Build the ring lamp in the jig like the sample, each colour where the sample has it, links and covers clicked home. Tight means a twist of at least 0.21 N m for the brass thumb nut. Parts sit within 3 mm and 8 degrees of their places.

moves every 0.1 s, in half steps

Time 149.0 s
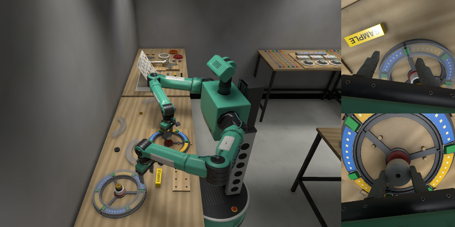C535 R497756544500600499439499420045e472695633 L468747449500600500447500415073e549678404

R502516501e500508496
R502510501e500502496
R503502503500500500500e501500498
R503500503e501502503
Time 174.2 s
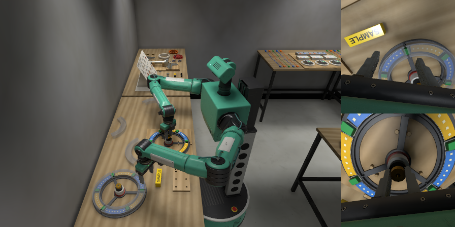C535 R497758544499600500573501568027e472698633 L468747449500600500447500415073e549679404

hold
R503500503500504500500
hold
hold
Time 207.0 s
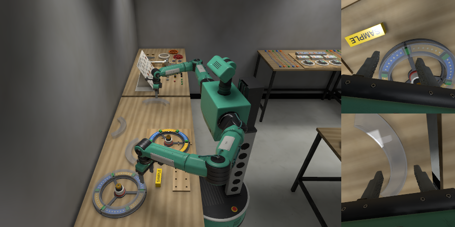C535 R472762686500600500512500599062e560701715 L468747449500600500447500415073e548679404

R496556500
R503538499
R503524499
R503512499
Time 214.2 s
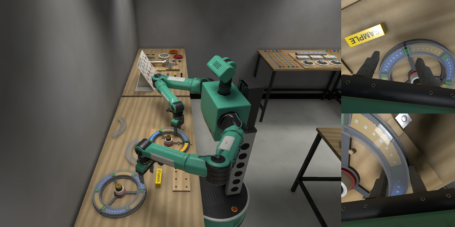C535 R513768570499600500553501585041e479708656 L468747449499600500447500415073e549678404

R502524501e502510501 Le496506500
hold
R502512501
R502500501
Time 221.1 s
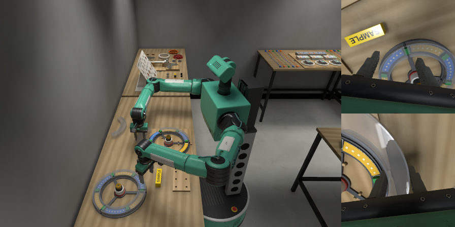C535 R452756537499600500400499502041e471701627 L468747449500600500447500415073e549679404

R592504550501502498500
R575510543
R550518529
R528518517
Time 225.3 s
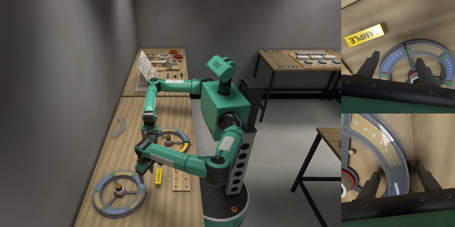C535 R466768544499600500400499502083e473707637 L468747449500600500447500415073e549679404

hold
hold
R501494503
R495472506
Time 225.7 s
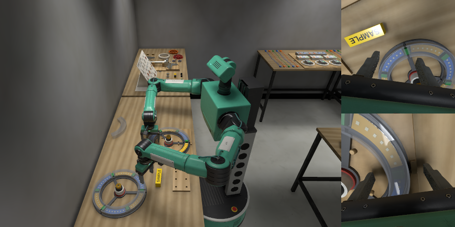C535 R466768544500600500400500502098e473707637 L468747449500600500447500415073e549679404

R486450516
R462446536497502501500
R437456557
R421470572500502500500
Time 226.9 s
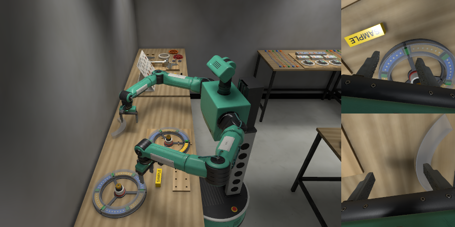C535 R424751582500600500400500506098e480699657 L468747449500600500447500415073e549679403

R427482566
R441486553
R459490537
R481494518
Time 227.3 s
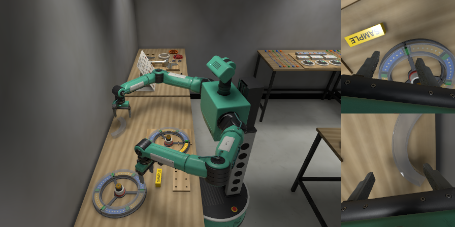C535 R412748593500600500400500507098e480697657 L468747449500600500447500415073e549679403

hold
R502498501
hold
R502502501500500500464
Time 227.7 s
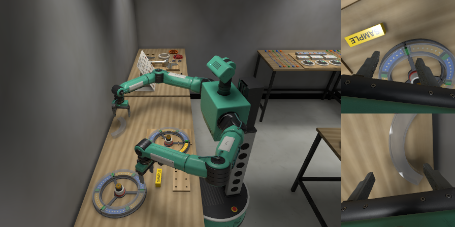C535 R411748593499600500400499507098e480697657 L468747449500600500447500415073e549679403

R502522496
R502548490
R502572486
R500584485500502500500
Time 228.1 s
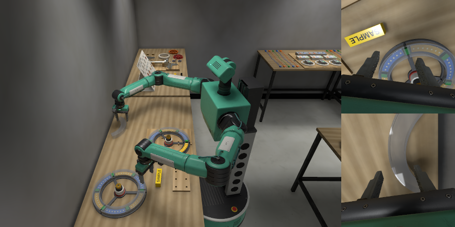C535 R411759591500600500400500507062e479701656 L468747449500600500447500415073e549679403

R501576487
R501560494
R503540499
R504524502
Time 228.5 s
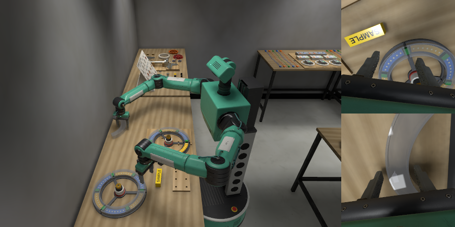C535 R410771590500600500400500508062e478707654 L468747449500600500447500415073e549679403

R502510501
hold
R502498501
hold
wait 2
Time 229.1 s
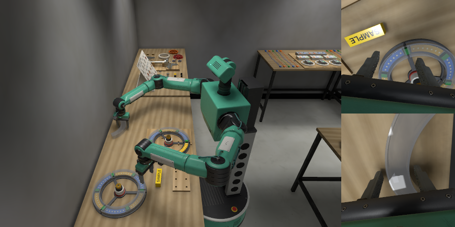C535 R410772590500600500400499508062e478708654 L468747449500600500447500415073e549679403

R502498501500500500460
R502498501500500500460
R502498501500500500460
R502498501500500500460
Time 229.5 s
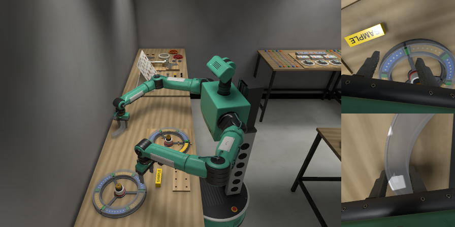C535 R410772590500600500400500508041e478708654 L468747449500600500447500415073e549679403

R502498501500500500490
R502498501500500500490
R502482501500500500490
R502454501
R504422500
R508400497500502500500
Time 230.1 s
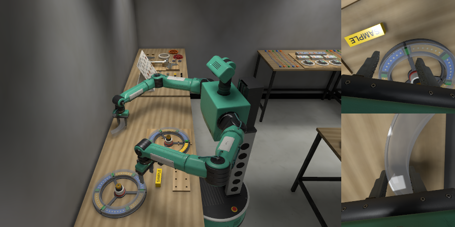C535 R411764590500600500400500508041e478704654 L468747449500600500447500415073e549679403

R524402485500508500500
R553424465500514500500
R578454449500518500500e500476500
R591478440500524500500e499486497
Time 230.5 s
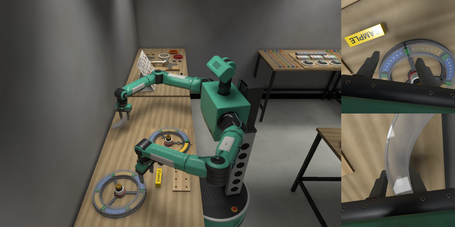C535 R420748583499600501401499516041e479697656 L468747449500600500447500415073e549679403

R595494435498526499500e497492492
R595500435498528499500e496500489
R595498435498528499500
R597498436500528500500
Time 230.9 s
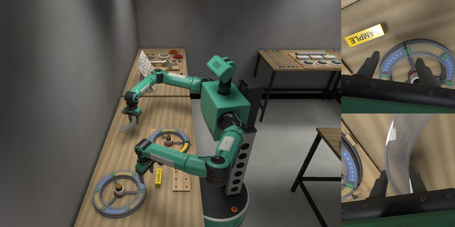C535 R439747569499600500406499535041e478696654 L468747449500600500447500415073e549679403

R597498436500528500500
R597498436500528500500
R594498437499530497500
R594498437499530497500
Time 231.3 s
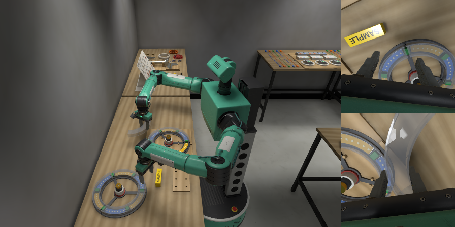C535 R458747555499600500416499554041e476696647 L468747449500600500447500415073e549679403

R597498436498528499500
R596498438500528500500
R596498438500528500500
R594498437500528500500e488490424
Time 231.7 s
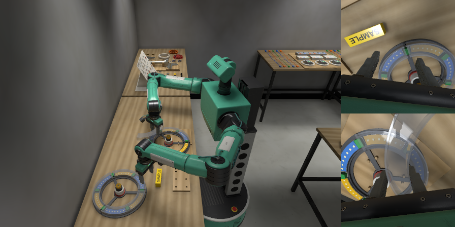C535 R477747541499600500428499570041e472695634 L468747449500600500447500415073e549679403

R594498437500528500500e491486417
R597498436498530499500
R597498436498528499500
R594498437500522500500
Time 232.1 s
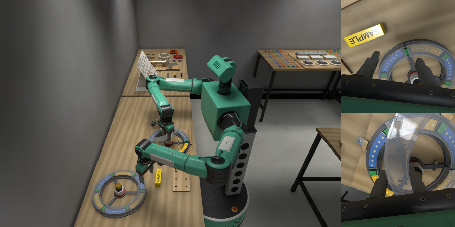C535 R497748527499600500444500583041e471692617 L468747449500600500447500415073e549679404

R587512443500516500500
R574538452498512499500
R551554470
R525556487500502500500
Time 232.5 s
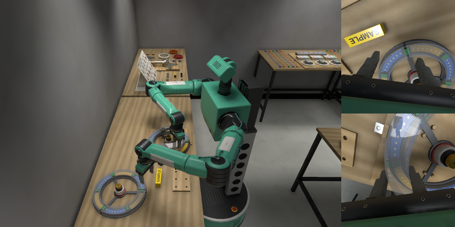C535 R512754517500600500451500587041e471695601 L468747449500600500447500415073e548679404

R507540499
hold
R501502503
hold
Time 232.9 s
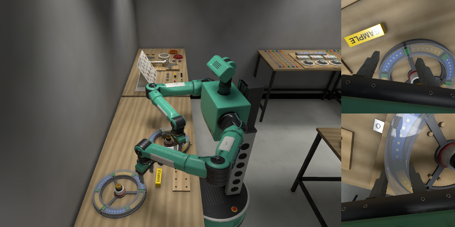C535 R512760516499600500452499588041e472698599 L468747449500600500447500415073e548679404

hold
R505510504502498496500
R506520507501496494500
R504526506501496494500
R503522503502498496500
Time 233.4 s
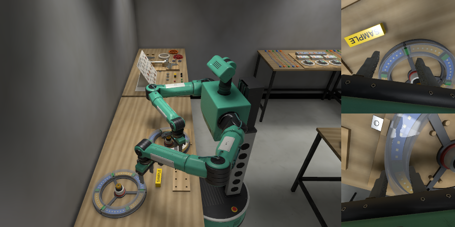C535 R513763517503600501450501586041e471701600 L468747449500600500447500415073e549679404

R502514501
R500506500501502498500
R496502498500506500500
R496502500499506502500
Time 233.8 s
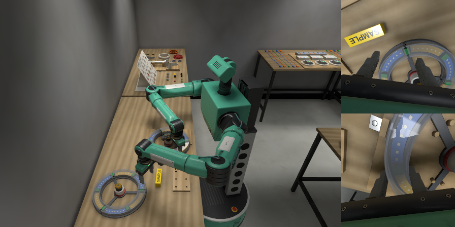C535 R512766516504600502451500587041e471703600 L468747449500600500447500415073e549679404

R500504500498504505500
R504506502494500508500
R504504502
hold
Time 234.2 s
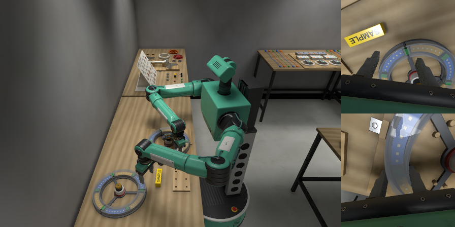C535 R512767516500600499452501588041e472703599 L468747449500600500447500415073e549679404

hold
R501500503
R503502503
R503508503
R503514503
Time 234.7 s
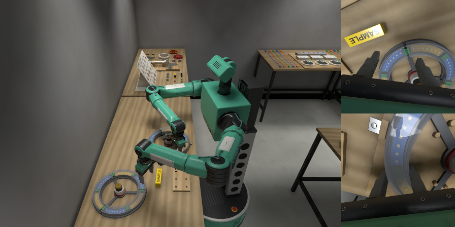C535 R512768516500600499452500588041e472703600 L468747449500600500447500415073e548679404

R501518503
R501524503
R503524503
R503522503
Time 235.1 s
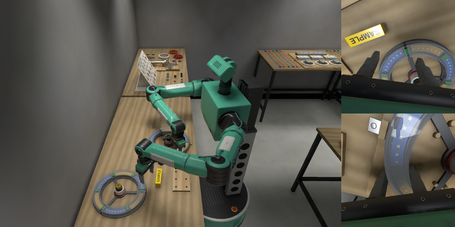C535 R512768516500600500452500588041e472703599 L468747449499600500447500415073e548679404

R503510503
R503500503
R503496503
hold
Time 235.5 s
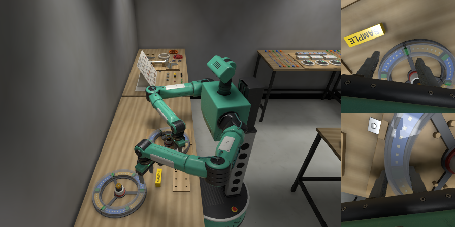C535 R512768516500600500452500588041e472703599 L468748449500600500447500415073e548679404

hold
hold
R501496503500500500521
hold
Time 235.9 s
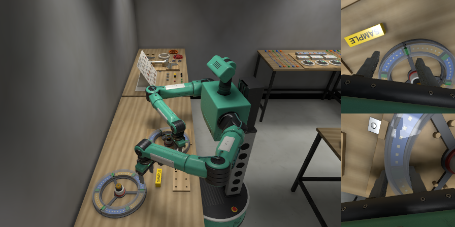C535 R512768516500600500452500588047e472703599 L468747449500600500447500415073e549679404

hold
hold
R502494501
R504472500
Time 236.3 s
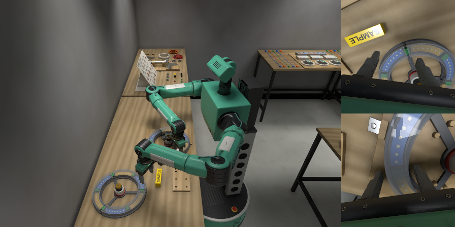C535 R512768516500600500452500588062e472703599 L468747449500600500447500415073e548679404

R510446498
R526426486
R544420471
R558422458
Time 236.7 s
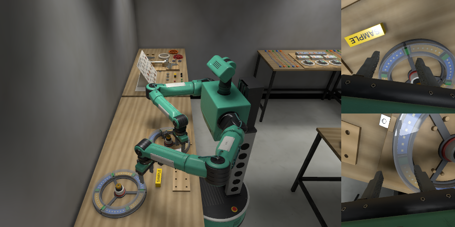C535 R517754513500600500452500588062e473696595 L468747449500600500447500415073e549679404

R567428453
R569432454
R565436457
R552450467500500500500
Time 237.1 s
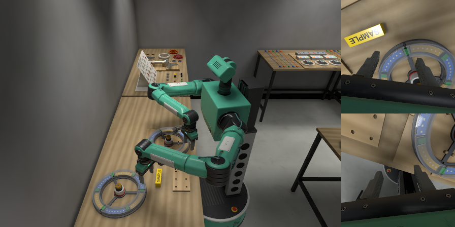C535 R530740503500600500452500588062e478687579 L468747449500600500447500415073e548679404

R538464478
R520480489
hold
hold
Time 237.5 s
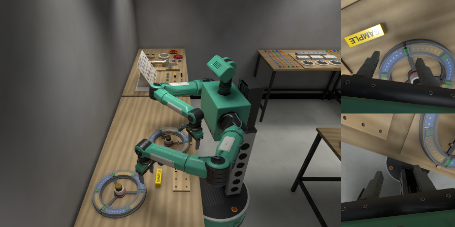C535 R535735499500600500452500588062e481684574 L468747449500600500447500415073e548679404

hold
hold
hold
hold
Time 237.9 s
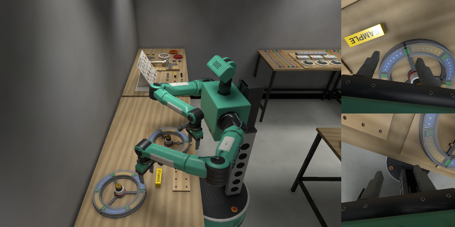C535 R535735499500600500452500588062e480684574 L468747449500600500447500415073e548679404

hold
hold
hold
hold
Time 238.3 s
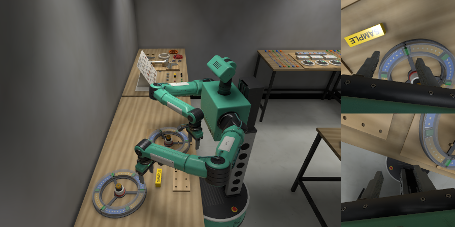C535 R535735499500600500452500588062e480684574 L468747449500600500447500415073e548679404

done
